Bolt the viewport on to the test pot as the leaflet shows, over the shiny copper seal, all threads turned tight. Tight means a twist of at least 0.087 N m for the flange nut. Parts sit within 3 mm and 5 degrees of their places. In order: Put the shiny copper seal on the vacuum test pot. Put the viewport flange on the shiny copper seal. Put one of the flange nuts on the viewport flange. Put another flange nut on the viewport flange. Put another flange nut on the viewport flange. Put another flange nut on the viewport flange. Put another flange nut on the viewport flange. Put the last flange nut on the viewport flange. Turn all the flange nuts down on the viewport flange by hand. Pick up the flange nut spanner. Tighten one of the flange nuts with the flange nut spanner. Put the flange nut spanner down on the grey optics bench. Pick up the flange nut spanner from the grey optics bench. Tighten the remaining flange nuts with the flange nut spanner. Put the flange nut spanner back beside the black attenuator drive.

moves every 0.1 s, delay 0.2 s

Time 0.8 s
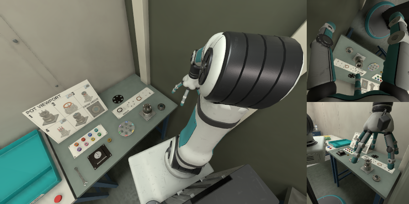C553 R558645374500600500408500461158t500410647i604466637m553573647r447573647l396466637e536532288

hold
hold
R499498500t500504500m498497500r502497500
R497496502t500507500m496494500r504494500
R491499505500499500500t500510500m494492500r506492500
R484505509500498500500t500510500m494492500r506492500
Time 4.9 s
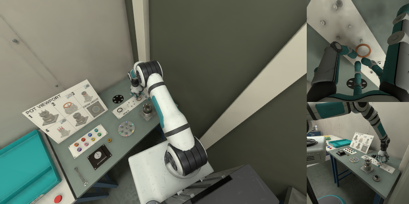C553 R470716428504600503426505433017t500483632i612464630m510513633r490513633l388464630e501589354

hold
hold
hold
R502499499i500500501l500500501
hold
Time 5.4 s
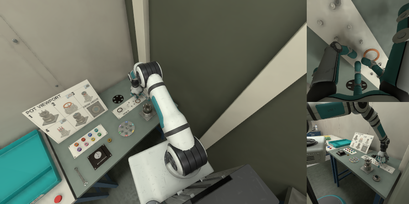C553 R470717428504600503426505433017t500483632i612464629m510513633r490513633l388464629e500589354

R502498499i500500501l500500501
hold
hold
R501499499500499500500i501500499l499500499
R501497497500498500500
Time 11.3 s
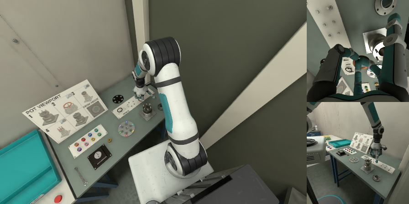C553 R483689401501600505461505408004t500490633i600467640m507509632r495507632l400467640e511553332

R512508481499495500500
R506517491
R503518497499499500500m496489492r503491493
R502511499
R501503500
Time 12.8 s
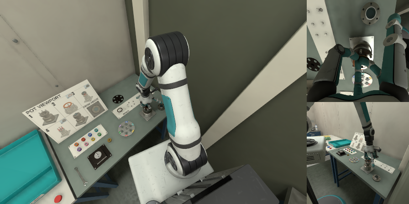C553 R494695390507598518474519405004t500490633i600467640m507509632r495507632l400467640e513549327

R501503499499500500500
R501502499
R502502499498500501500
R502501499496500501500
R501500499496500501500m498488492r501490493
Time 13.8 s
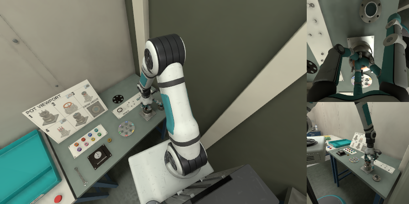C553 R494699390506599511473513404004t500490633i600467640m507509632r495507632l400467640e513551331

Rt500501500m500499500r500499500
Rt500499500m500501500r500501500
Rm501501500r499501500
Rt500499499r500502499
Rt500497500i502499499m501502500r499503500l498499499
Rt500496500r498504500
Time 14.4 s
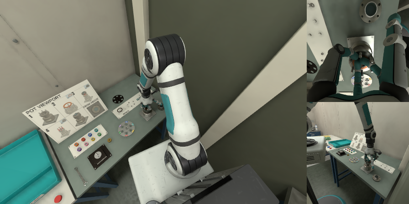C553 R494699390506599511473513404006t500489633i600467640m508510632r494507632l400467640e513551331

hold
hold
hold
hold
R501499499499500501500
R501498499497500502500
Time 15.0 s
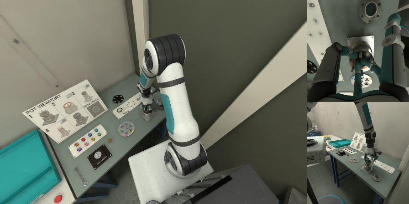C553 R494699390506599511473513404013t500485633i600467640m509512632r492511632l400467640e513551330

R502496500494500503500
R502495501493500503500
R501496500494500503500
R501497499496500502500i504499497l496499497
R501498500i510497492l490497492
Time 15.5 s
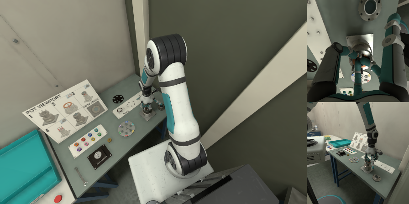C553 R494697390502600503473503404013t500485633i600467640m509512632r492511632l400467640e514552332

Rr499501500
Ri507498494l493498494
hold
R501499499t500504500i506498494m498498501r502497501l494498494
R500500498t500505500m497497501
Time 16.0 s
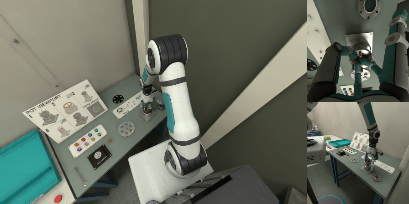C553 R494697390501600501473501404014t500485633i606465635m509512632r491512632l394465635e515552332

R500501497t500505500m497496500r503496500
R500502498t500505500m497495500r503495500
R501502499t500505500m496495500r504495500
R501502500t500505500m495495501r505495501
R501501499t500502498m497498497r503498497
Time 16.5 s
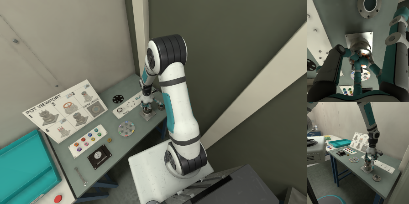C553 R493698389501600501473501404001t500492633i608465634m507507634r493507634l392465633e514553333

R501501499t500503498i502500498m496497496r504497496l498500498
Ri501500500m495497496r504497496l499500500
R501500498i500501500l500501500
R502500498t500507495m493494494r507494494
R503500499t500511491i497501502m491491490r509491490l503501502
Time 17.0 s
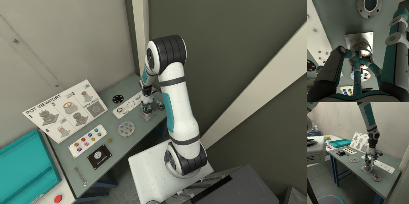C553 R493699389501600501473501404000t500494633i607465634m506505634r494506634l393465634e514553333

R502500501t500512490i494501505m490490489r510489489l506501505
Ri494501505l506501505
R501500501i494502504r510490489l506502504
R500500501i497501502l503501502
R499500501i498501501l502501501
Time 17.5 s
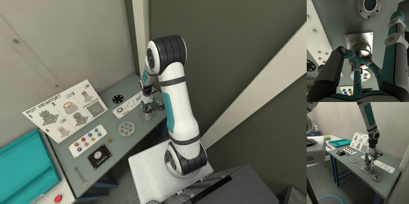C553 R494699389501600501473501404000t500495632i602467638m506505634r494505634l398467638e514553333

R499500500i496501503l504501503
R500500499
R501500498i497501502l503501502
R501499498i502499499l498499499
R502498498
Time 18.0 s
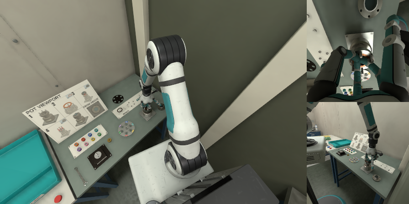C553 R493699389501600501473501404000t500495633i597469642m506504634r494505634l403469642e514553333

R502493499
R501486500i503499498l497499498
R501483500
R501485500
R501489500
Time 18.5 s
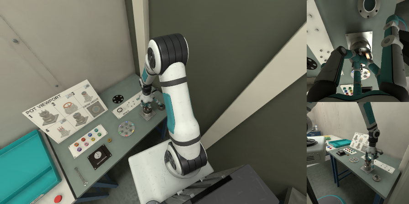C553 R493695389501600501473501404000t500495633i598468642m506504634r494505634l402468641e515551331

Rt500510491i500501500m491491491r509491491l500501500
Rt500506495i497501502m493495495r506495494l503501502
Rt500501498i497501502m496499498r504498497l503501502
Ri503499498r504499497l497499498
R503496500500501501500t500498501m498502500r502502500
R506490501500502501500t500486507i508497494m507514507r493513507l492497494
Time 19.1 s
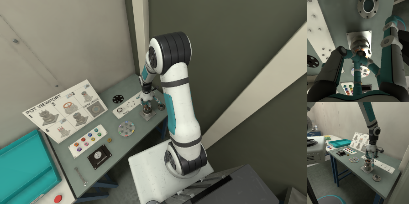C553 R493691389501600501473501404000t500494633i595469643m506505634r494505634l404469643e516549329

R515487505500508500500t500469513i512496491m516526511r486523511l488496491
R527488511500516500500t500467511m520530510r482526510
R538492517500522500500t500476506r484522506
R545496520499526500500t500488501
R545503519499526500500t500495500i504499497l496499497
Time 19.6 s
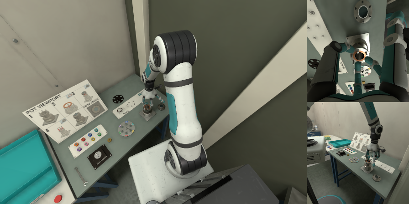C553 R500687392500600501461501408049t500467645i605466636m519527645r482525644l395466636e520547328

R540510517500523500500i504499497l496499497
R529521511500517500500i504499496l496499496
R515535506501509500500t500499501i503499497l497499497
R506544502501504500500i503499497l497499497
R502546500
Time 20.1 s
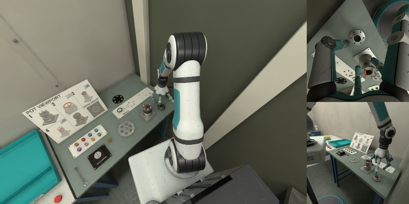C553 R520691401499600499426499433077t500455646i610464632m527538646r472538647l390464632e528552335

R500539498
R500526498l497499497
R500513499
hold
hold
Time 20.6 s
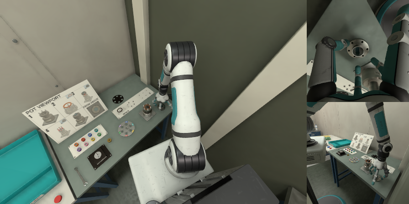C553 R522713401499600500423499436077t500454647i611464631m527538646r472538647l389464631e528565347

hold
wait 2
R501500499
R502502499500500499500
R503503498
R502504498
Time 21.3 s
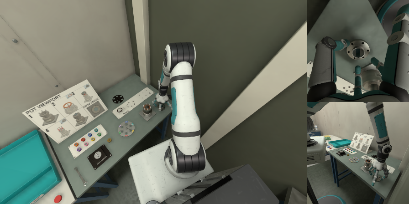C553 R522714401499600500423500436077t500454647i611464631m527538646r472538647l388464630e528565348

R501505499
R500505499
R500505499
R501505499
R501505500
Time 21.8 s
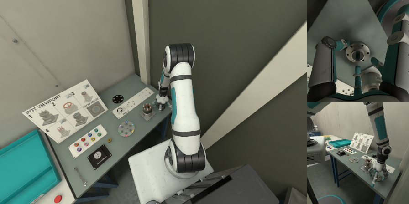C553 R522717401500600500423500436077t500454647i611464631m527538646r472538647l388464630e528567349

R501504500
R500504499
R500505499
hold
Rr500499501
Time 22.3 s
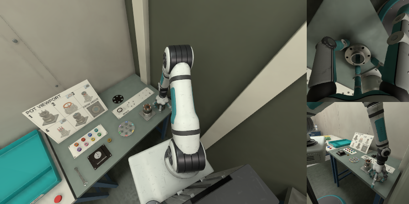C553 R522720401500600500423500436077t500454647i611464631m527538646r472538646l388464630e527569351

Rm500500501
Rt500499500
Rt500501499i502499498m500499500r500499500l499499499
R501503499t500505497m498497499r502496499
Rm497496497r503496497
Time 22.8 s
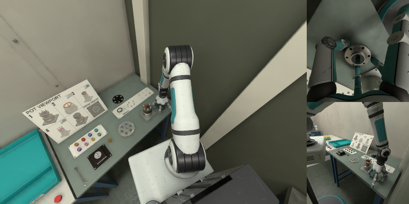C553 R522720402500600500423500436077t500454647i611464631m528538647r473538647l388464630e527569351

Rt500505496m497497498r502496498l499500499
Rt500501500m497496497r503496496
R501500499500499499500m496495494r503495494
Rm498496496r501498498
Rt500507498i499500501m497496500r503496500l500500499
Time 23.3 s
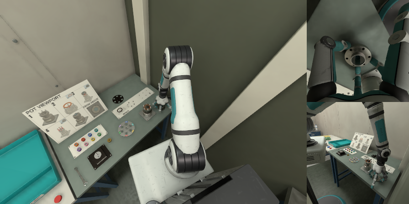C553 R522721401500600500423500436067t500458643i613463629m525534643r476534643l388464630e528569351

R501500499t500516494i497501503m493491500r507492500l502501502
Rt500523490i494502506m489486497r511486496l505502504
Ri492503506m489485495l506502505
Ri493502506m490485494r511486494l506502505
Ri494502505l506502505
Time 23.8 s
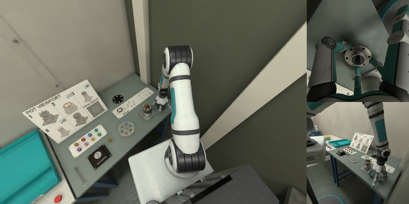C553 R523721401500600500424500435064t500460643i608465633m523533643r476532643l393465635e527569351

Ri494502504
Ri496501503r510486494
hold
R500497499i497501502
R500493499i499501500
R501485499
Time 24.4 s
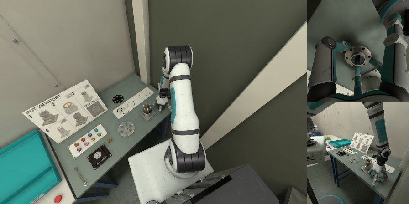C553 R523720401500600499424500435064t500460643i600467640m523533643r476532643l400468640e527569351

R501476499i498501501
R500465499i495502503
R500456499
R500451499
R500449499i497501501
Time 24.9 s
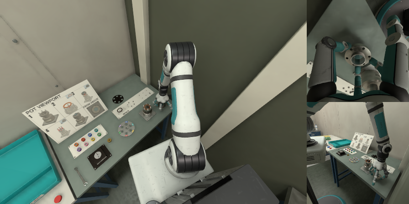C553 R523711401500600500424500435064t500460643i596469642m524533643r476532643l400468640e528562346

R499451499
R496455497i497500501
R486469491500499500500
R475485485500498500500
R465499481500497500500
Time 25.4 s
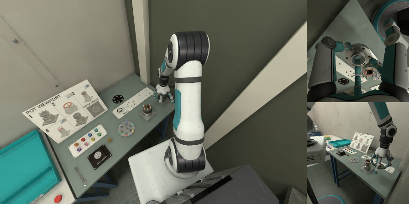C553 R521685401500600500424500435064t500460643i591471644m524533643r476532643l400468640e529548331

R460508478500496500500
R458511477500496501500
R460511477500496501500
R469508482500497500500
R479505487500498500500
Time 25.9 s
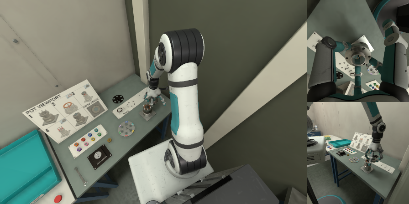C553 R503685391501600500428501431064t500460643i590470645m524533643r476532643l400468640e521546325

R489502493500499501500
hold
hold
hold
hold
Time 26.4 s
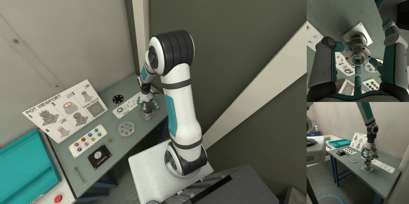C553 R492688385501600501430501429064t500460643i590470645m524533643r476532643l400468640e516546325

hold
R502499501
R502500501499501501500
R502501500
R502502500500500500500
R501503500
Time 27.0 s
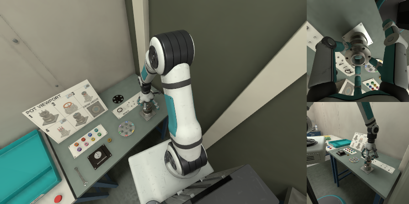C553 R492689385500600500429499429064t500460643i590470645m524533643r476532643l400468640e516547326

R500503499
R501503499
R501504499t500521490i499501501r511487495
R501504500
R501504500
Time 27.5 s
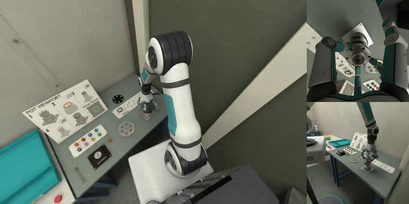C553 R492691385500600500430500429064t500460643i590470645m524533643r476532643l400468640e516548327

R501504499
R501504499
R501504499
R501503499
hold
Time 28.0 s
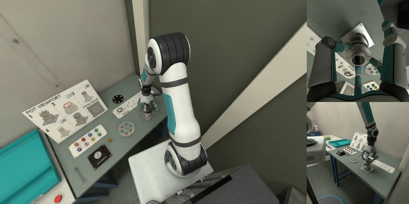C553 R492694385500600500430500429064t500461643i589471646m524533643r477533643l400468640e515550329

hold
R501500499t500512495m493490496r506491496
Rt500502500m499498500r501498500
Rt500500501m500500501r500500501
Rt500500501m500501502r500501502
Rt500500501m500501502r500501502
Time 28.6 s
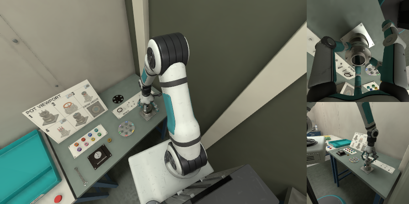C553 R492695385500600500430500429065t500460643i589471646m524533643r477533643l400468640e514550330

Rt500500502m500501502r500501502
Rt500497503m502503502r498503502
Rt500494503i511496494m503504501r497504501l494498496
Rt500494501i513496492r497503500l494498495
Rt500497500i513496492
Rt500499499i512496492l496499497
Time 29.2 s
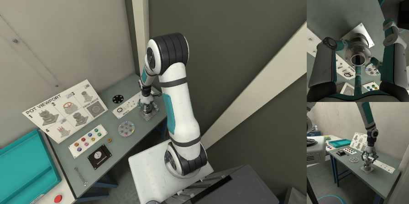C553 R492695385500600500430500429076t500454647i595469643m527538647r474537647l398467638e514550330

Ri511496491r499501500l490497491
hold
Rl493498494
Ri504499496l495498495
Ri503499498
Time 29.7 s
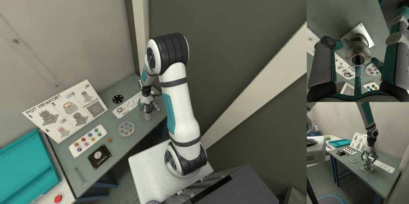C553 R492695385500600500430500429080t500452647i609464633m528539647r472539647l392465634e514550330

R502498500l496499496
R502495500i504499496
R501491499i503499497l496499496
R501486499
R501484499l496498496
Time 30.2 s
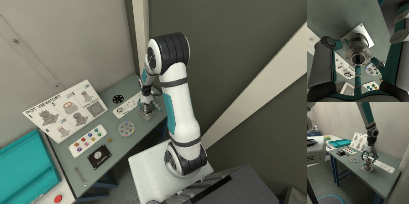C553 R492694385500600500430500429080t500452647i612463629m528539647r472539647l390465632e515549328

R501487499l496498496
R501492500
Rl499500499
hold
R501499499
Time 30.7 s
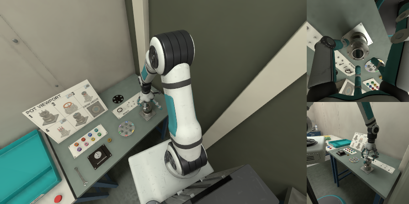C553 R492688386500600500430500429080t500452647i613463629m528539647r472539647l387463629e516547325

hold
R501496499t500503500m498497500r501498500
R501489500t500506497m496494496r503495497
R497483502500503500500t500509493m494492492r505492493
R489482508500510500500t500510490m494491489r507491490
R479488514500517500500t500510489m494492489r506491489
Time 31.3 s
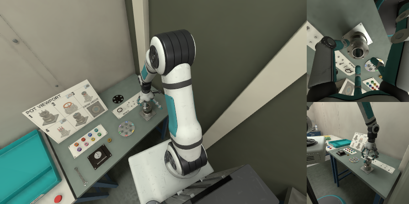C553 R492686385500600500430500429074t500455646i613463629m526536646r473537646l389464631e517546324

R470500521500524500500t500510493m494492493r506492493
R463510526500530500500t500509496m494492497r506492496
R460514528500532500500m494491499r506492499
R460513528500532500500t500503500m494491500r506491500
R461513527501532501500t500502500m497496500r503496500
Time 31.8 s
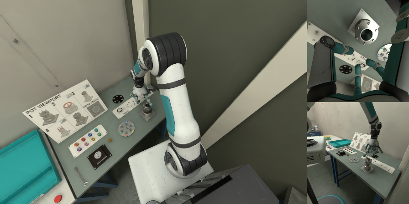C553 R477684397501600500406500465038t500473633i613463629m515522633r484522633l389464631e508554331

R462514527501532501500t500503500m497496499r503495499
R463515526501531501500t500504500m498497500
R467519523501527500500t500506500r502497500
R477528516500519500500t500505500r501499500
R488537509500511501500t500505500
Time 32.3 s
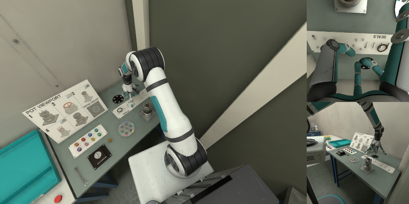C553 R457692410501600500402501518023t500477632i613463629m510515633r489514632l389464631e498567340

R496543503501505501500t500501499i499500501m499498499r502499499l499499499
R500541500t500501500i500501500m500501500r501500500l498499498
R502530499t500501500i500501500m500501500
R502516499i501500500l499500499
R501505500
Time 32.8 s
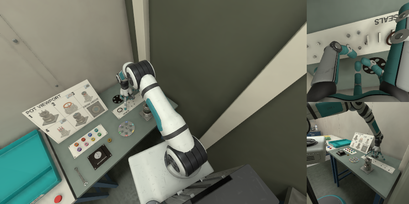C553 R450712415501600499407501538017t500482632i612463629m509513633r491513632l388464630e492585348

hold
hold
R501501498
R501503496
R500506495
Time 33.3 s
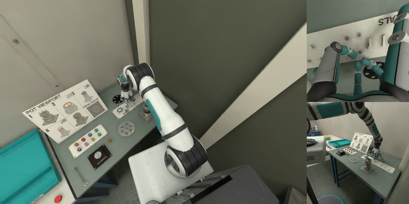C553 R450717415500600500407500538017t500483632i612464630m510514633r491513633l387464629e491588349

R499509495500499501500
R500510497
R501508498
R501505499
hold
